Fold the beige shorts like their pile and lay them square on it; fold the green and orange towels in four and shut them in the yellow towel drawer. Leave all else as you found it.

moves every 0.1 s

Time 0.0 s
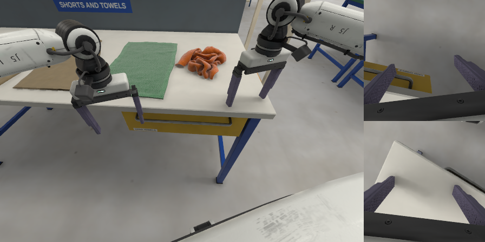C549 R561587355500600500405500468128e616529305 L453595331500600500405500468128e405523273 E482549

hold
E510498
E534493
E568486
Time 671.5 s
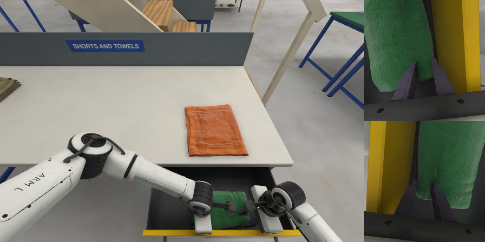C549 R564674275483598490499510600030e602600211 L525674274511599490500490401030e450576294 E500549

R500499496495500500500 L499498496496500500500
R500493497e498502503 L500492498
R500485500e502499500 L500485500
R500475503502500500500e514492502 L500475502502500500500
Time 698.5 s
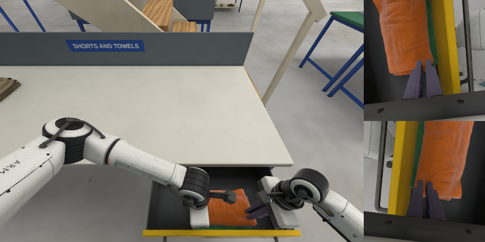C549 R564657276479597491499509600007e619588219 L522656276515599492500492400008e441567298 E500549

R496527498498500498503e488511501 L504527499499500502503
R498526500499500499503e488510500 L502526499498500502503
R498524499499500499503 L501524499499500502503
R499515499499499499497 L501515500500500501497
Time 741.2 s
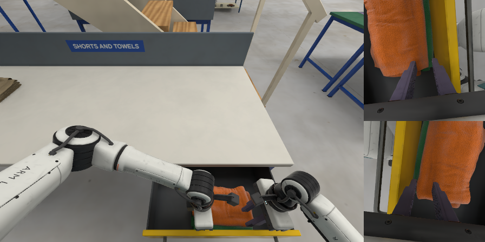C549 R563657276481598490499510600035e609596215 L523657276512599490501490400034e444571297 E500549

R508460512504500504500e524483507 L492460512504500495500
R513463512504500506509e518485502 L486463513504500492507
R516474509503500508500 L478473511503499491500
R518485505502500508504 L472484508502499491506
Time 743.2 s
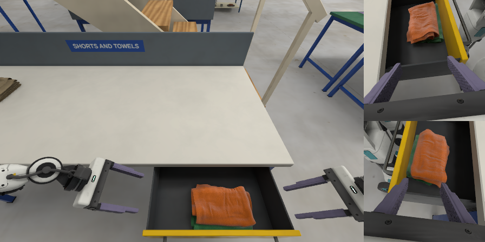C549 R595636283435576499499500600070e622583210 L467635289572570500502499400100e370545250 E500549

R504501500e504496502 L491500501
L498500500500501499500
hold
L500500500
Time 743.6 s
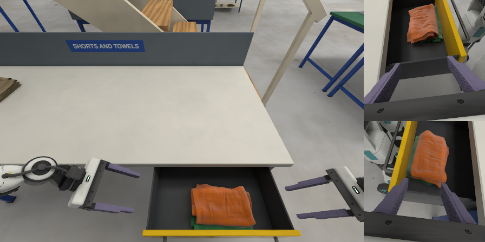C549 R596636283433574499499500600070e623582211 L464635290574568500501499400100e370545248 E500549

R499500500500500500496 L502500500500500500492
R495499501500500498500 L511499498500500503500
R491498501500500495492 L520499495500500506483
R489497501500500493500 L525499495500500508500
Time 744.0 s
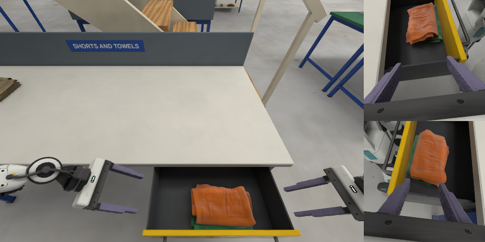C549 R594636283436577499499500600062e623582210 L469635289571571500501499400086e371546251 E500549

R488497502500500493494 L528499494500500508487
R486498502500500493500 L530499494500500509500
R485499501500500492493 L532500494500500510486
R484499501500500491500 L534500495500499511500
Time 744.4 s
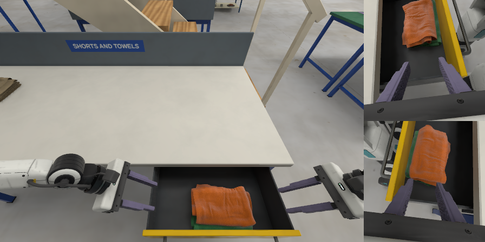C549 R588635284446584499499500600049e623581209 L482635286561580499500499400059e377548265 E500549

R482500501500500491493 L536501496500499512486e536515546
R481500501500500490500 L538501496500499513500e545516549
R480501501500500489487 L539502497500499513485e555516548
R478505500499500490500 L541506496499500513500e563514545
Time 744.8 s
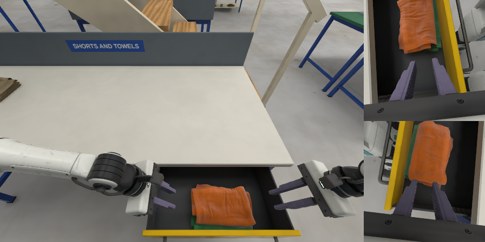C549 R580635284460591499499500600029e624581212 L498635284544590500501499400030e396554286 E500549

R477510498498500491487 L542510496499500513486e570513539
R477519498498500492500 L542519497498500513500e572514529
R477528498498500493491 L539528497497500512492
R480532498498500493500e484520512 L531532498497501511500
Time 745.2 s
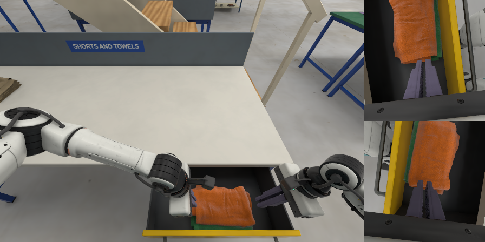C549 R569643283472596496499504600004e622586219 L516644283526596496501496400005e427561299 E500549

R486533498498500493500e484519509 L521533498498501510500
R490532498498500496500e486514504 L513531499499500507500
R494530499499499498500e489510500 L507530499500500504500
R496529500 L504530499500500502500
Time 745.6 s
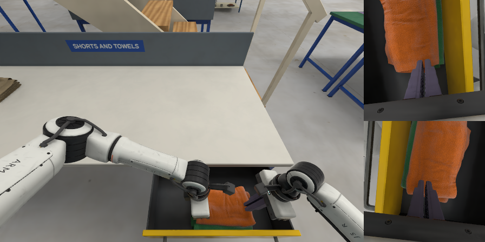C549 R565657283479598493499507600004e615592222 L523657283514599494502493400005e443568298 E500549

R497529501500500499500 L502529500500500501500
R498528500500500498500 L501528500500500501500
R499525499 L500526500500501501500
R500516500 L501515500500501501500
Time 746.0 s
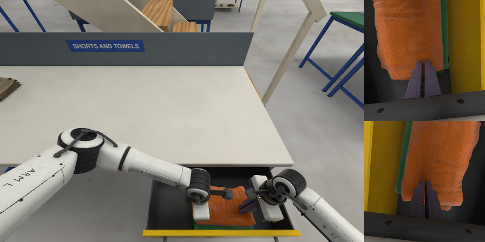C549 R564669283481598493499507600004e612595222 L523670283512599493501493400005e447574295 E500549

L500505500500500500497
R500500500
hold
L500499500500500500510
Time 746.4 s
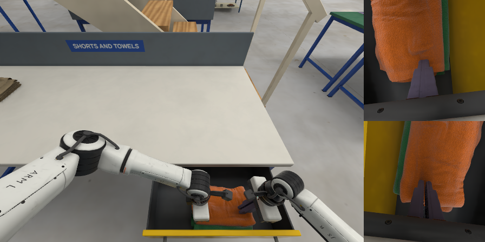C549 R564671283481598493499507600004e612595222 L524671283512599493501493400000e447574295 E500549

L500500500500500500507
L500500500
hold
hold
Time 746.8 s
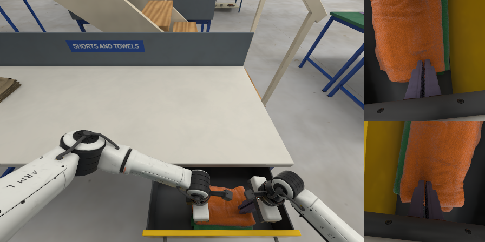C549 R564671283481598493499507600004e612595222 L524671283512599493501493400004e447574295 E500549

hold
hold
R500502500 L500503500
R500506500 L500506500
R500508500 L500508500
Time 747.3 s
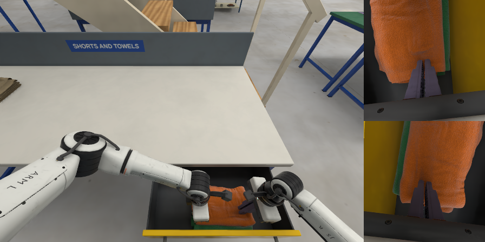C549 R564672283481598493499507600004e612595222 L524672283512599493501493400004e447575294 E500549

R500507500 L500508500
R499505500 L500506500
hold
R500501500
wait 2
R500501500
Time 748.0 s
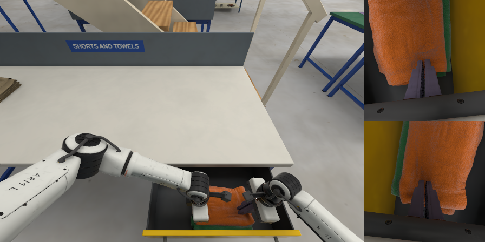C549 R564674283481598493499507600004e611596222 L524674283512599493501493400004e447576294 E500549

R500502503501500500500 L500502503501500501500
R500502506 L500502507
R500501509502500500500 L500502509502500500500
R500501510 L500502511503500500500
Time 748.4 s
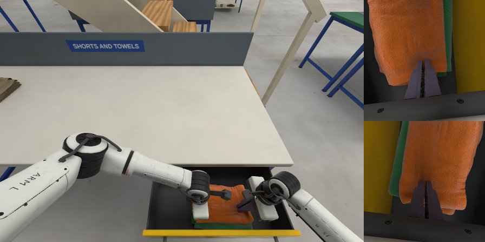C549 R564674285481598495499505600004e611596223 L524674285512599495501495400004e448576294 E500549

R500502510503500500500 L499502511504500500500
R500502510505500500500 L499502511504500500500
R500501509506500500500 L499502510505499500500
R500500510506500500500 L500502510506499500500
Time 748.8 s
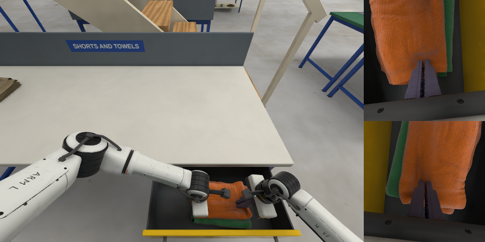C549 R564674289481598501499498600004e611596223 L524674289512599501501501400004e448575294 E500549

R501501510505500500500 L500501510506500500500
R501501510505500500500 L499501511505500500500
R501501510505500500500 L499502510505500501500
R500500510506500500500 L499502510506500501500
